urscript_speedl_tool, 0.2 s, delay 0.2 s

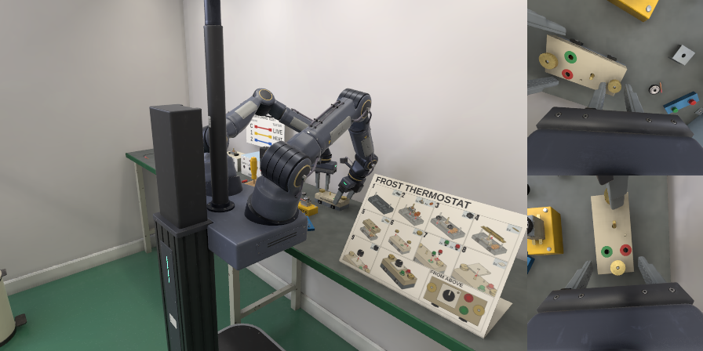R 338 567 1389, -28 90 33, 76 0 65, 84. L 264 545 1482, 0 100 1, -85 0 52, 33. Base. Camera 612, 0 31 95, 100 0 0

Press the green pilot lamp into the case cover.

speedl(in_tool([-0.007, -0.038, -0.196, -0.20, -0.25, 0.11]), a=5) # right
rq_move(61) # right
speedl(in_tool([-0.033, 0.159, -0.052, -0.12, -0.26, -0.59]), a=5) # left
rq_move(178) # left
set_base([0.000, 0.000, 0.00])
